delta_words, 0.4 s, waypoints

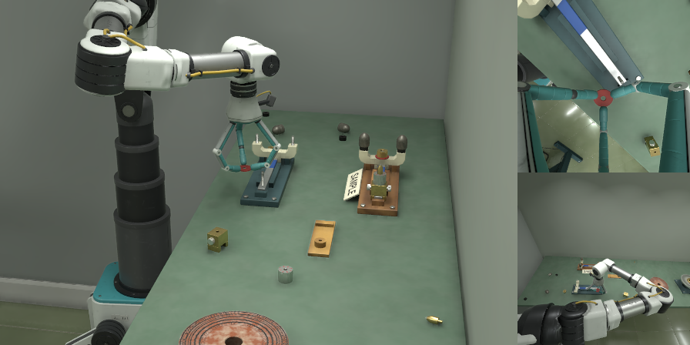R -36 741 1680, 1 100 0, 18 0 -98, 26, tips 0 -18 167, 17 10 167, -18 10 168. Base. Camera 795, 0 40 92, 100 1 0

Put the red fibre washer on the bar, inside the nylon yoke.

R right 57 up 10 away 135 cw 16 close 15t500503499i495497498m505497498 B500500500
